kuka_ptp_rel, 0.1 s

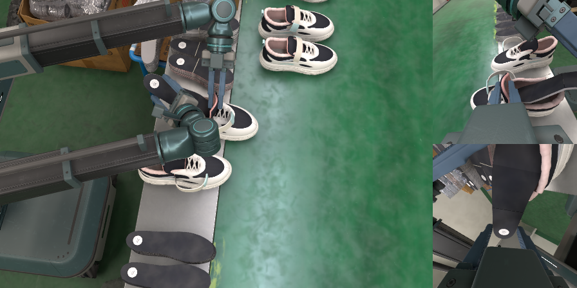R joints -21 158 161 62 -108 43, 585 247 163, -58 68 -45, -43 -73 -54, 52. L joints 21 140 176 50 -105 -106, 727 241 122, 3 -78 -62, -100 1 -6, 14. Torso joints 532. Camera 789 -225 1087, -4 34 -94, 99 12 0

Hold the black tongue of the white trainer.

R: GRIP(48.0)
L: GRIP(9.7)
